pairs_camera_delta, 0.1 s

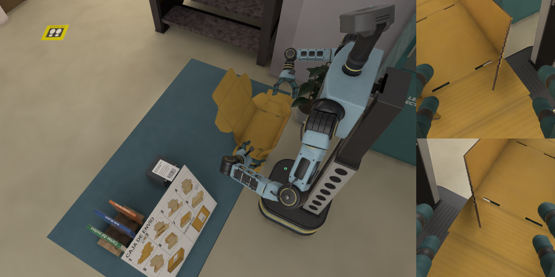R 428 -246 1631, -14 99 4, -99 -14 -10, 99, tips 18 -58 131, 19 58 131, -19 58 131, -19 -57 131. L 223 74 1434, 61 -20 76, 59 76 -28, 99, tips 18 57 131, 19 -57 131, -19 -57 131, -19 58 131. Base. Camera 2121, -4 -54 -84

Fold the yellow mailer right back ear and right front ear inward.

R: position x=-2 y=-13 z=+1 rotation rx=+1.5 ry=+6.3 rz=+3.6 grip=+1 thumb thumb_x=+0 thumb_y=+0 thumb_z=+0 index index_x=+0 index_y=+0 index_z=+0 middle middle_x=+0 middle_y=+0 middle_z=+0 ring ring_x=+0 ring_y=+0 ring_z=+0 | L: position x=-11 y=+1 z=-8 rotation rx=-3.8 ry=-3.1 rz=-5.6 grip=+1 thumb thumb_x=+0 thumb_y=+0 thumb_z=+0 index index_x=+0 index_y=+0 index_z=+0 middle middle_x=+0 middle_y=+0 middle_z=+0 ring ring_x=+0 ring_y=+0 ring_z=+0
